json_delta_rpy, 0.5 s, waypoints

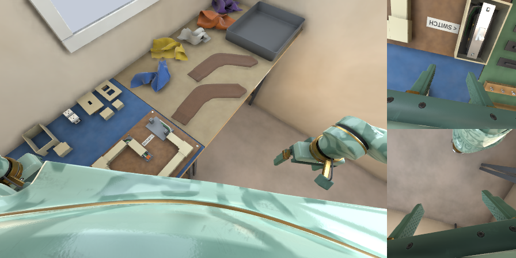R 277 -299 114, -1 0 -100, 0 100 0, 110. L 118 479 98, 0 0 -100, -85 53 0, 59. Base. Camera 92 9 645, 45 6 -89, 14 -99 0

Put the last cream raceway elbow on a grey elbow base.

{"right": {"position": {"x": 0.0, "y": -0.1, "z": 0.0}}, "left": {"position": {"x": 117.3, "y": 69.5, "z": -34.9}, "rotation": {"roll": 0.2, "pitch": 0.2, "yaw": 0.3}}}
